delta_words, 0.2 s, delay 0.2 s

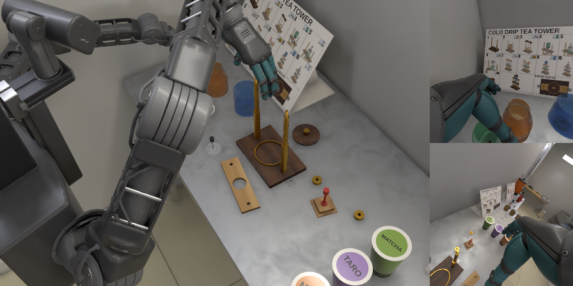R 28 745 780, 1 100 5, 64 4 -77, 96, tips 15 -12 123, 21 106 124, 4 106 125, -13 107 122. L -127 1085 1226, 42 87 -26, -53 0 -85, 96, tips 15 12 123, 21 -106 124, 4 -106 125, -13 -107 122. Base. Camera 2010, -6 78 62, 100 8 0

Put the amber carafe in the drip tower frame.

R right 0 L right 16 down 32 near 10 B500500500
